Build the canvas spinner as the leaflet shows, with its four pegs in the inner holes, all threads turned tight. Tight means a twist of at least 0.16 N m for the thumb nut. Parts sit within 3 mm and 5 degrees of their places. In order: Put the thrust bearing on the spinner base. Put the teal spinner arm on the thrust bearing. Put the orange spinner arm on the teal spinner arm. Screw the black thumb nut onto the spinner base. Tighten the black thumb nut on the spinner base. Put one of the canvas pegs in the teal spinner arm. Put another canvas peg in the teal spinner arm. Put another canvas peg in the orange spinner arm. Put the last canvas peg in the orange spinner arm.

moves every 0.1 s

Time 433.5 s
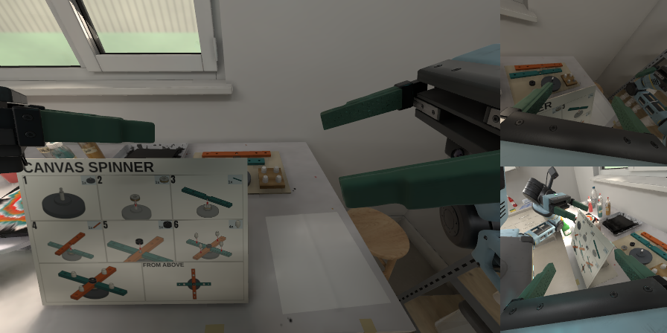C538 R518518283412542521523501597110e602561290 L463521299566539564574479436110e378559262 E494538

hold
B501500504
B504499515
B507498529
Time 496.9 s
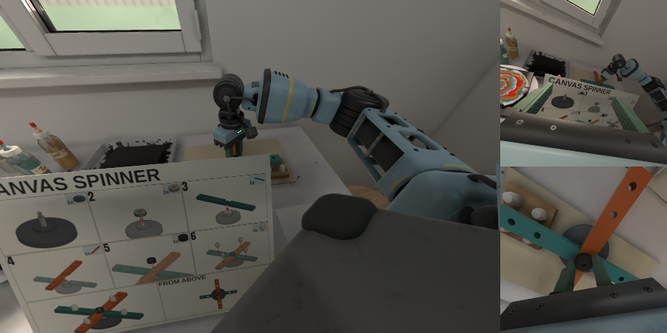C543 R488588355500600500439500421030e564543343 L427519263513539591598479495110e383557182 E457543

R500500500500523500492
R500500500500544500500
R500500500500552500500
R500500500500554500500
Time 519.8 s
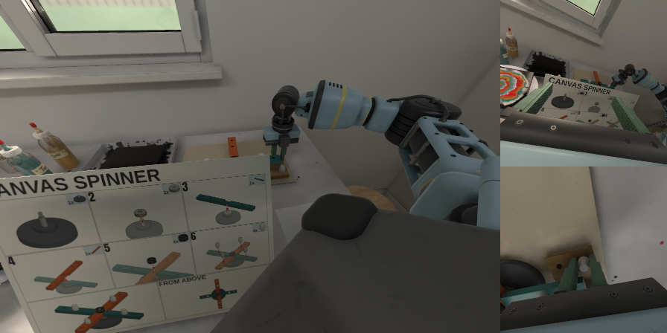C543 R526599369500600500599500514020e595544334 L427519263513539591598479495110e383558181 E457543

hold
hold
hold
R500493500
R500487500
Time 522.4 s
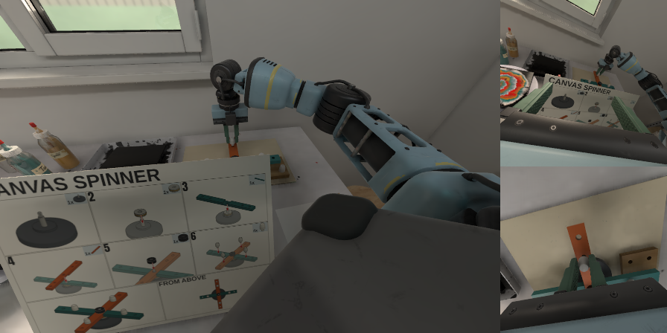C543 R484585378500600500599500515020e553540344 L427519263513539591598479495110e383557181 E457543

R500502501
hold
hold
R500501500
hold
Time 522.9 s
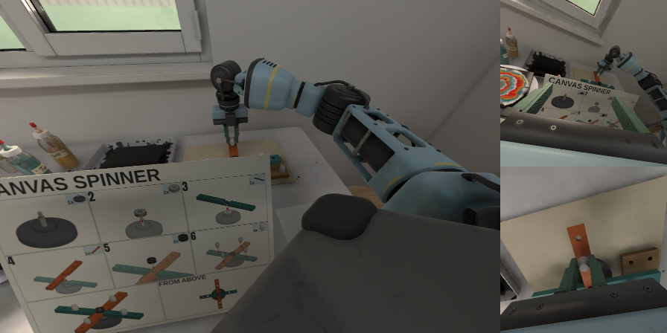C543 R484585378500600500599500514021e553540344 L427519263513539591598479495110e383557182 E457543

R500502500
R500503500
hold
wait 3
R500501500
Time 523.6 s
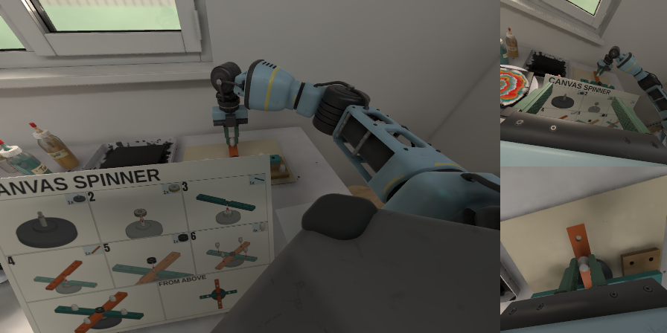C543 R484586378500600500599500514021e553541344 L427519263513539591598479495110e383557182 E457543

hold
hold
hold
R500499500
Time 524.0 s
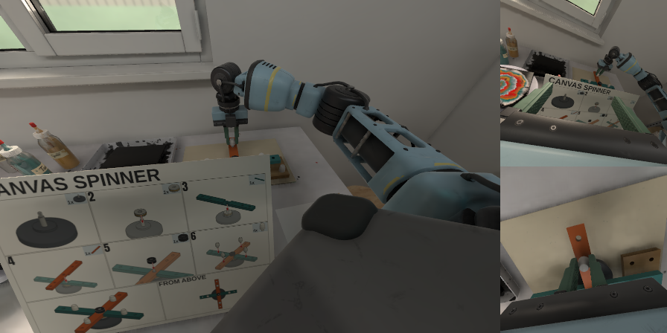C543 R484586378500600500599500514021e553541344 L427519263513539591598479495110e383557182 E457543

R500497500
R500496500
R500496499
R501496494
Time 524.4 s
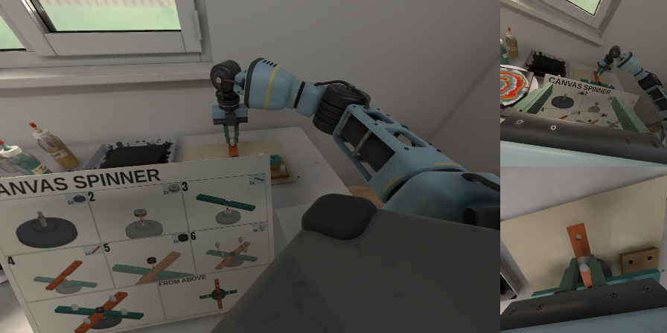C543 R484585378500600500599500514021e553540344 L427519263513539591598479495110e383557181 E457543

R502496489
R501497491
hold
hold
R500500500
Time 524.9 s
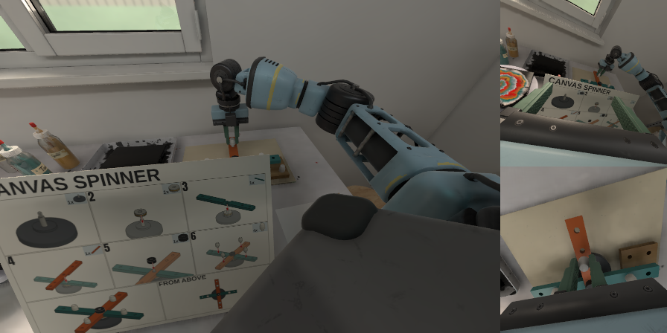C543 R484584375500600500599500514021e554540344 L427519263513539591598479495110e383557181 E457543

hold
hold
R499501506
R498502511
R498503509
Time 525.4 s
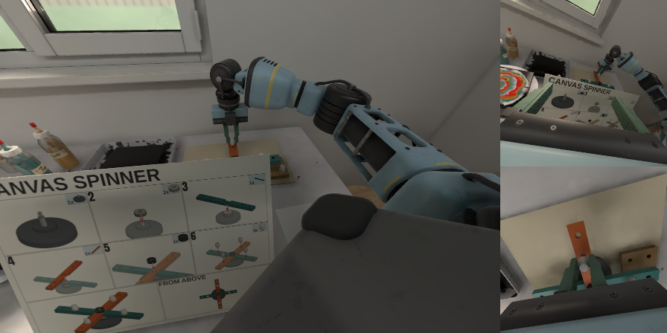C543 R484584378500600500599500514021e553540344 L427519263513539591598479495110e383557181 E457543

R499503504
R500502501
hold
R500501500
hold
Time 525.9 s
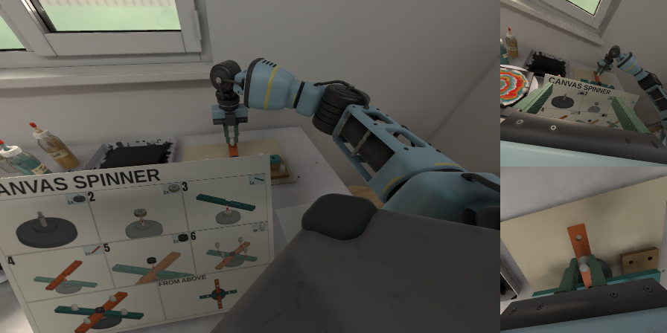C543 R484585378500600500599500514021e552540344 L427519263513539591598479495110e383557182 E457543

hold
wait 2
R500501500
R500502500
R500503500
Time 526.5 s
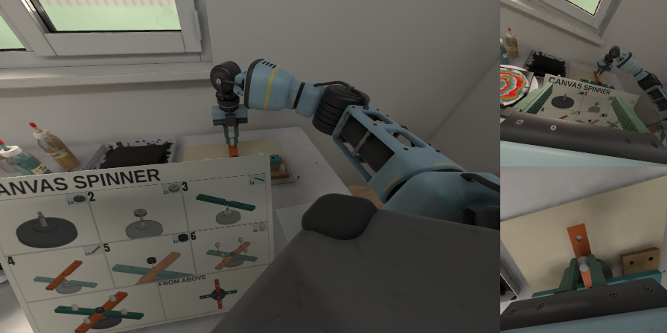C543 R484586378500600500599500514021e552541344 L427519263513539591598479495110e383557182 E457543

hold
hold
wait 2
R500501500
hold
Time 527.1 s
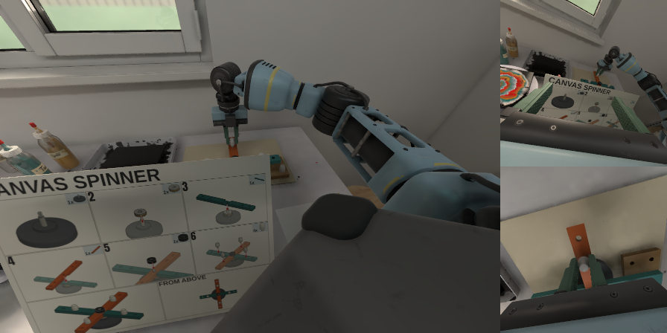C543 R484586378500600500599500514021e552541344 L427519263513539591598479495110e383557182 E457543

hold
hold
R500502500
R500504500
R500505500
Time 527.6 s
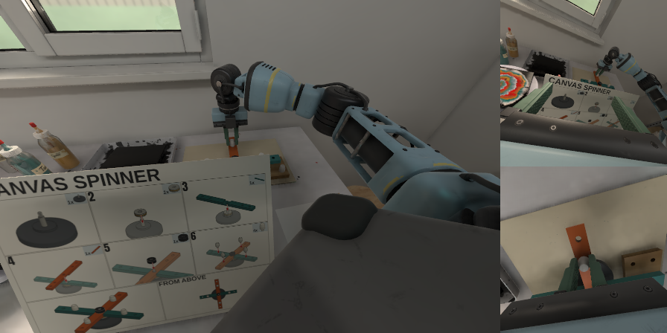C543 R484587378500600500599500514021e552541344 L427519263513539591598479495110e383557182 E457543

R500505500
hold
hold
R500500500
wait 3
R500501500
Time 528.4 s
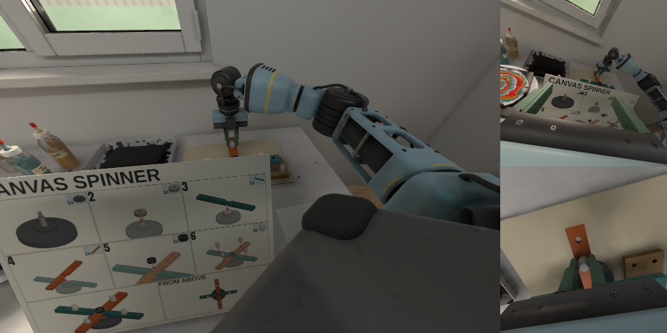C543 R484588378500600500599500514021e553542344 L427519263513539591598479495110e383557182 E457543

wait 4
R500501500
hold
hold
hold
R500500500500500499513
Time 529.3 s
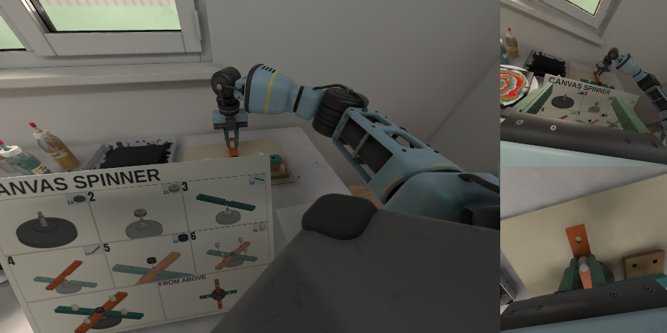C543 R484589378500600500599500514021e553542344 L427519263513539591598479495110e383557182 E457543

hold
hold
hold
R500493500
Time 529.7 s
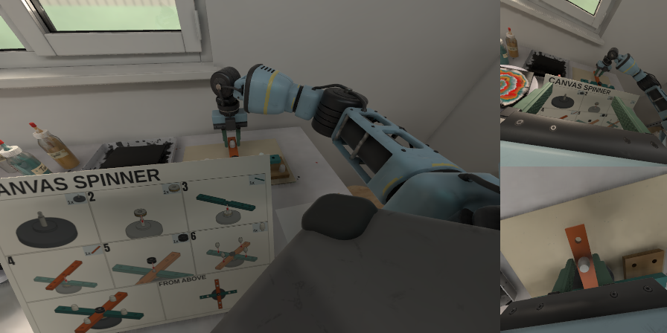C543 R484589378501600500599499514034e552542344 L427519263513539591598479495110e383557182 E457543

R500480500
R504471498501500501500
R511470494503500501500
R523479488504500501500
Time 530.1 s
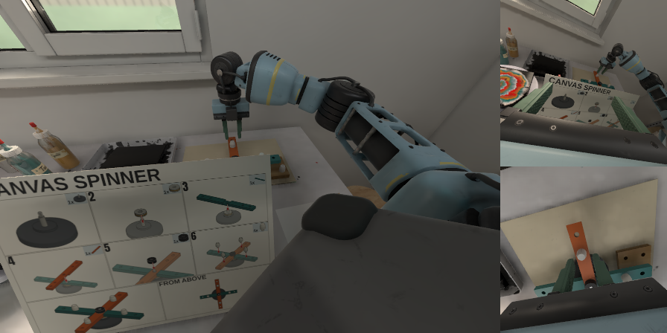C543 R486578377500600502599499514034e555538344 L427519263513539591598479495110e383557182 E457543

R534493480504499501500
R541503476504499501500
R542507475504500500500e552502491
R542508475503500500500
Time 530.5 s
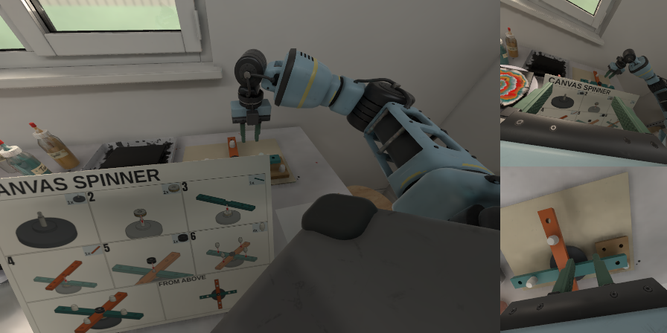C543 R502578367499600510599500515034e576539341 L427519263513539591598479495110e383558181 E457543

R542508475503500501500
R542509475504500501500
R541509475504500500500
R536510478503500500500
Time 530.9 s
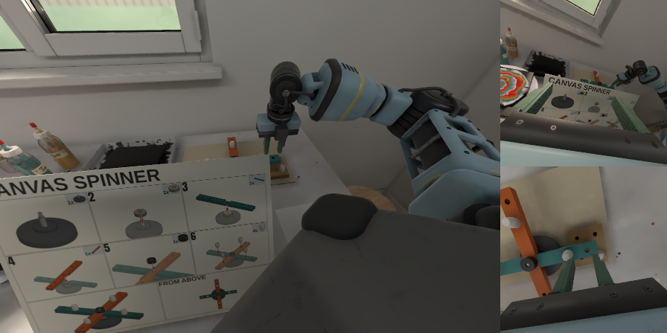C543 R521581357498599516599500515034e597540333 L427519263513539591598479495110e383558181 E457543

R527514484502500500500
R515512491502500500500
R506506496
hold
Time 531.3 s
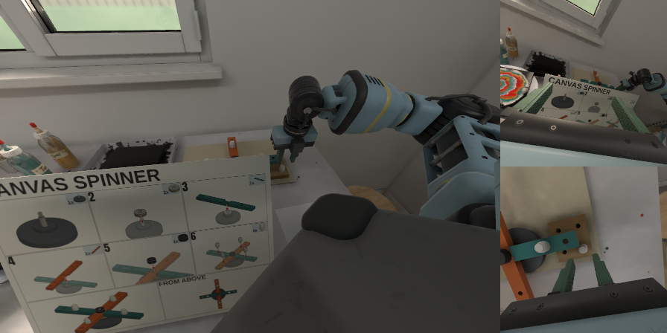C543 R528586352497598519599500515034e606541328 L427519263513539591598479495110e383558181 E457543

R500500500
hold
R500510503
R499527507
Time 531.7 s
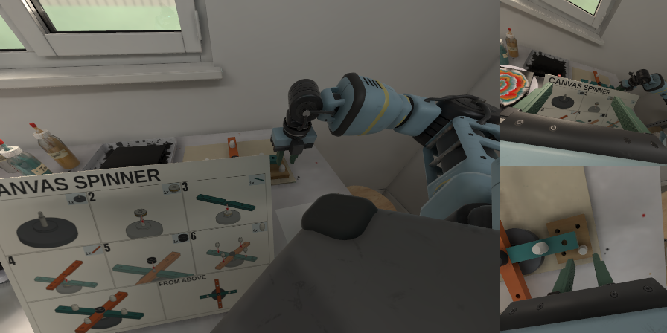C543 R528589353498598519599500515034e606541328 L427519263513539591598479495110e383558182 E457543

R499532508499500501500
R499524505
R499513503
hold
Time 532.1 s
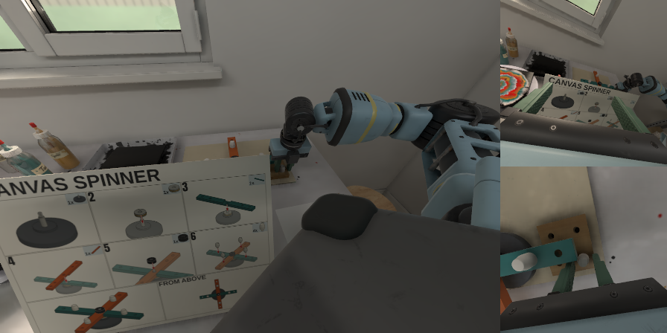C543 R528598355497598518599501515034e606543328 L427519263513539591598479495110e383558181 E457543

hold
R501500500500500500467
hold
hold
